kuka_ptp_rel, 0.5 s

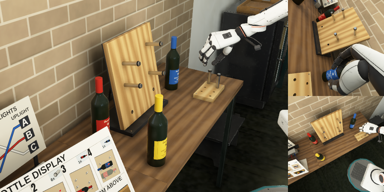R joints 65 6 121 -92 -52 55, 439 -423 201, 30 -35 -89, 94 26 21, 34, tips 22 39 177, 33 94 178, 9 95 178, -14 57 94, -30 56 84. Torso joints 489. Base. Camera 930 1244 897, -8 -88 -47, -100 8 2

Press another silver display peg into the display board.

PTP_REL {A1 7.61, A2 5.59, A3 -7.32, A4 -14.26, A5 -1.73, A6 32.98}
GRIP(34.4)
